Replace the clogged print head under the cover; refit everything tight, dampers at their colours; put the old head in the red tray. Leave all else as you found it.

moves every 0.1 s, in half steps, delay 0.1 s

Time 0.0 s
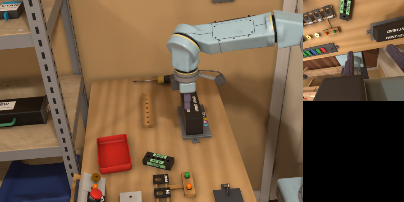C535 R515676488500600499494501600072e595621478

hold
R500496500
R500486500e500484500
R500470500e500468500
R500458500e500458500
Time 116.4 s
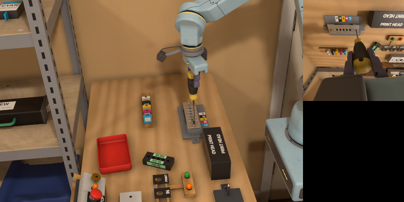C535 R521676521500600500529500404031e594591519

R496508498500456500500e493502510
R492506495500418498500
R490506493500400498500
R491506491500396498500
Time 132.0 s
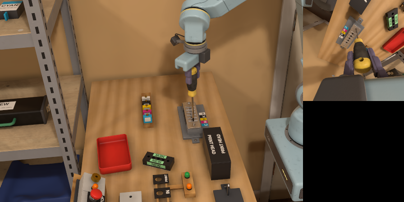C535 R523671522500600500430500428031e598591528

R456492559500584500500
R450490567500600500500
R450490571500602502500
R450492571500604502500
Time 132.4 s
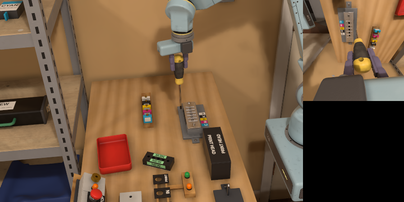C535 R512669536500600500400500490031e590594534

R450494571498606502500e460520533
R448500573496608504500e460520533
R453504575495606508500e468518526
R454506571495604512500e473518522
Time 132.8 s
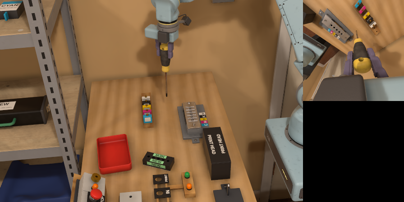C535 R502668552496600498424498565031e581598540

R452508573493604514500
R453510575493604514500
R457516575493592514500
R461522579495576518500
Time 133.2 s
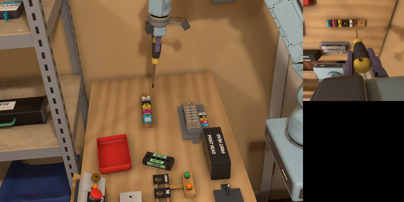C535 R492671568484599500489499599031e575602545

R465532586497544522500
R472542590500516526500
R477548586502502528500
R481548573504500526500
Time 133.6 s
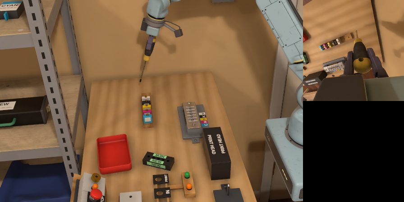C535 R485679587467594503509500600031e572607554

R487546551503500518500
R494542534501498512506
R497528514500498506500
R502518504
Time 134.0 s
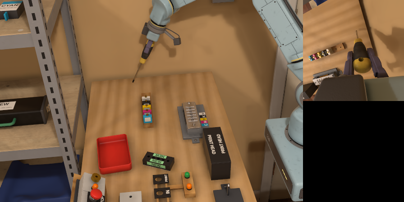C535 R483688595458591503509500600031e572611561

R510510497502500498500
R520510499500500494500
R530516498499500490500
R538526496499500486500
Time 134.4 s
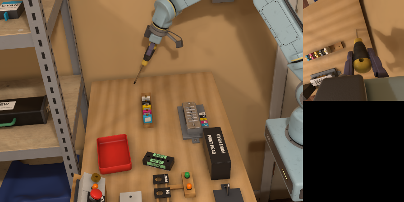C535 R486690595460592504509500600032e573610561

R544534495499500482504
R546540497499500480500
R546544495499500480500
R542546495499500482500
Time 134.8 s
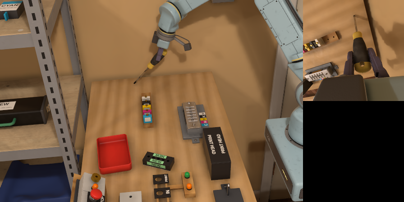C535 R496698594471596503509499600032e573609560

R540550496497500482500
R536552496497498480500
R530552496499498482500
R524550497499500484500
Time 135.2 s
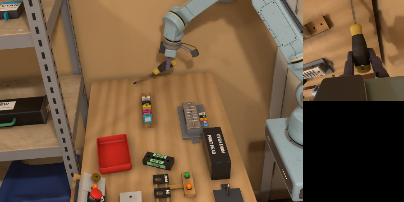C535 R503708593483599502509500600032e570611561

R522548499499500484500
R520548499497500484500
R514542497499500486500
R512540497499500486500
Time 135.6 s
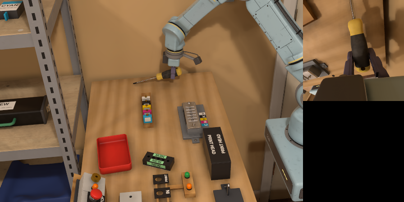C535 R507718593493600501509500600032e566615562

R506534500499500488500
R504528502499500490500
R502520500
R502512498498500494500
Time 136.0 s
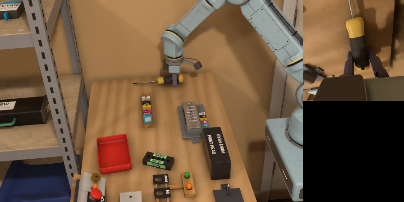C535 R508724593498600501509499600032e562619563

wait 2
R500502500
hold
R500502500500500498515
hold
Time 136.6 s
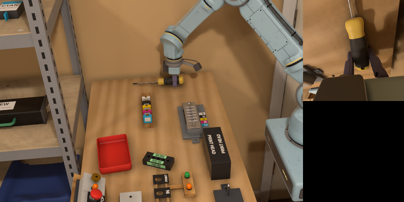C535 R509725593500600500509500600033e561620563

hold
hold
R500498500
R500498496
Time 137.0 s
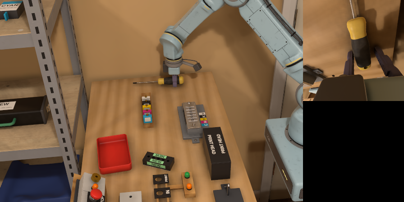C535 R509725593500600500509500600047e561620563

R500494494
R500482494
R500468498
R500454496
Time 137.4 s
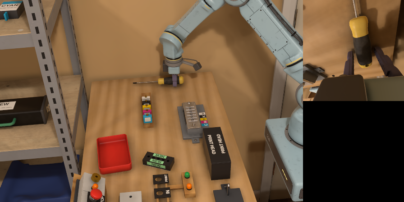C535 R509721592500600500509500600047e562618562

R501444492500506500500
R506450476500542500500e520468469
R512460461502582500470
R515468449502600500500
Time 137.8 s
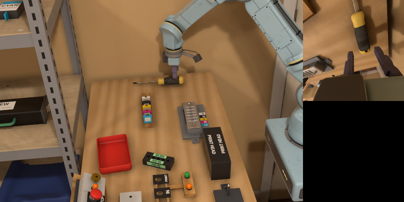C535 R510711588500600500531500595047e566611554

R516472443500604500500
R515482445500606500500
R513490449500604500500
R513494447500604500500
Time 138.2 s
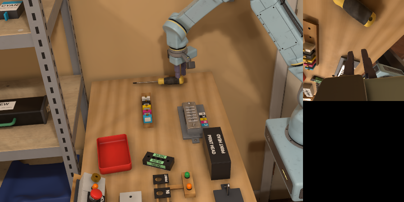C535 R513706576500600500589500546017e567605541

R515496447500604500500
R515502449500602500500
R513504451500604500500
R511504455500606502500
